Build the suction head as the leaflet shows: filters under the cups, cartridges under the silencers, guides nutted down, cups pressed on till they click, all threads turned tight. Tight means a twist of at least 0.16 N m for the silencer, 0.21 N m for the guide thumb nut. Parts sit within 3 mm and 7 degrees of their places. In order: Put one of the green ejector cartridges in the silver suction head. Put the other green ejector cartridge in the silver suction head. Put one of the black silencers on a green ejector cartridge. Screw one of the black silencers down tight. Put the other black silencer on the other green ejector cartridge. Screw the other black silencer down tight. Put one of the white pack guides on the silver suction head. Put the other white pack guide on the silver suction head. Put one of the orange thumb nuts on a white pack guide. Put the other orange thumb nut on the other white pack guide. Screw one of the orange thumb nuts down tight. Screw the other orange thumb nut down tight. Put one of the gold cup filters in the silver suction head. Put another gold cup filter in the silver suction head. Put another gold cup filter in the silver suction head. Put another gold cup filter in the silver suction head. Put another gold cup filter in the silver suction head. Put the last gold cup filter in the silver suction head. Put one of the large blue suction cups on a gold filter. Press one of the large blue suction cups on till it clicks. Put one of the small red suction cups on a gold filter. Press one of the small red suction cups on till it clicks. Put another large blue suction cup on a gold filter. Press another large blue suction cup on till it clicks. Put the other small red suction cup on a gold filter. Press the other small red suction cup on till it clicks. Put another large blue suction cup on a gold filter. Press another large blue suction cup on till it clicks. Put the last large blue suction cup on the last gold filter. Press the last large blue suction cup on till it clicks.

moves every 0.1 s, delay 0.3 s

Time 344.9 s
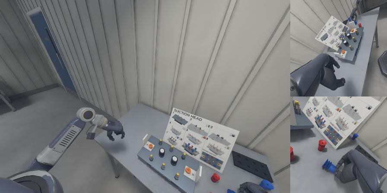C532 R630680289482598503514500599000t517541621i517554622m507545563r490543556l478542550e576636217 L459630339500600500404500473022t515479624i515427625m506457574r490460566l479461560e396608275

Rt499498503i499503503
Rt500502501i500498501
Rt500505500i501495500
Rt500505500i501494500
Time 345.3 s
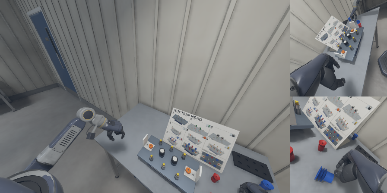C532 R630680289483598503514500599000t515537624i516559625m506543573r490540565l479539558e576636217 L459630339500600500404500473022t515479624i515427625m506457574r490460566l479461560e396608275

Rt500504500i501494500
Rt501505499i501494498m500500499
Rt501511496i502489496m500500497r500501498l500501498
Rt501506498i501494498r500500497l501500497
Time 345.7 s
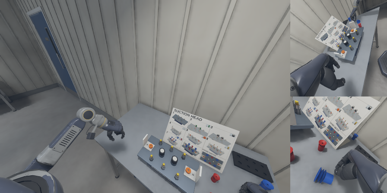C532 R630680289483598503514500599000t515541625i517554626m506544575r490540566l479539559e576636217 L459630339500600500404500473022t515479624i515427625m506457574r490460566l479461560e396608275

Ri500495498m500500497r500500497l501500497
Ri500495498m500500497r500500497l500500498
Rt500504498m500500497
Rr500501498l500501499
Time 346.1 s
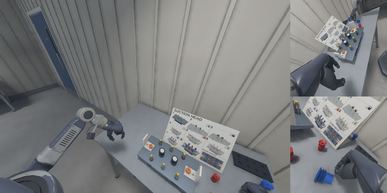C532 R630680289483598503514500599000t515542624i517553626m506544571r490540563l479539557e576636217 L459630339500600500404500473022t515479624i515427625m506457574r490460566l479461560e396608275

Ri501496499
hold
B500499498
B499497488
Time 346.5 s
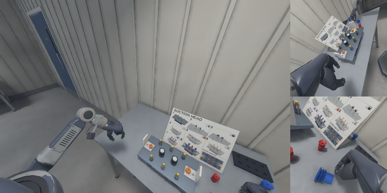C532 R630680289483598503514500599000t515542624i517553626m506544569r490541560l479540555e576636217 L459630339500600500404500473022t515479624i515427625m506457574r490460566l479461560e396608275

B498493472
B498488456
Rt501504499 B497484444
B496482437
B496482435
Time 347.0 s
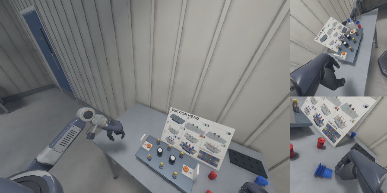C532 R631679288483599502514500599000t515542624i517553626m506544569r490541560l479540555e578636216 L459630339500600500404500473022t515479624i515427625m506457574r490460566l479461560e397608274

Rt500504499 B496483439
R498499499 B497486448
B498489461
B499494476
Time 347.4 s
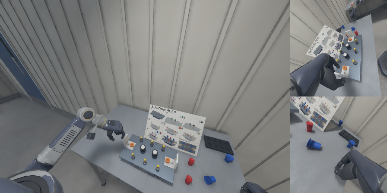C532 R630680288483598502514500599000t515542624i517553626m506544569r490541560l479540555e576636217 L458630339500600500404500473022t515479624i515427625m506457574r490460566l479461560e395608275

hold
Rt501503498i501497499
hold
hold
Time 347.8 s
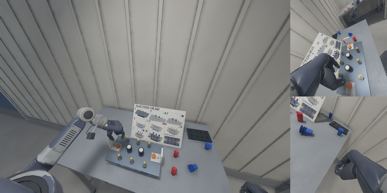C532 R630680289482598503514500599000t515542624i517553626m506544569r490541560l479540555e575636217 L458630340500600500404500473022t515479624i515427625m506457574r490460566l479461560e395608275

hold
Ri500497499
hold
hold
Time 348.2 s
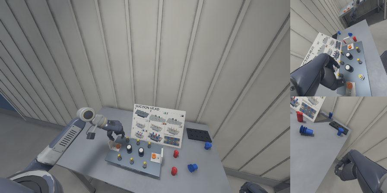C532 R631680289483598502514500599000t515541623i518553626m506544569r490541560l479540555e577636217 L459630339500600500404500473022t515479624i515427625m506457574r490460566l479461560e396608275

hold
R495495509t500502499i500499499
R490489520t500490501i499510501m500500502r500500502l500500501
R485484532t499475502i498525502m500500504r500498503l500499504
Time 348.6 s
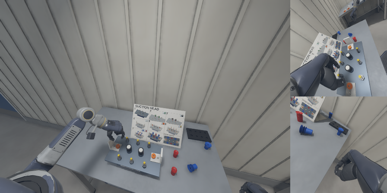C532 R630680289483598503514500599000t515541623i517553626m506544569r490541560l479540555e576636217 L459630339500600500404500473022t515479624i515427625m506457574r490460566l479461560e396608275

R481480540t500469500i498530500m500500502r500498504l500499504
R479478544t500478499m500500502
R479478544m500500502r500500502
R479478544t500497500m500500503
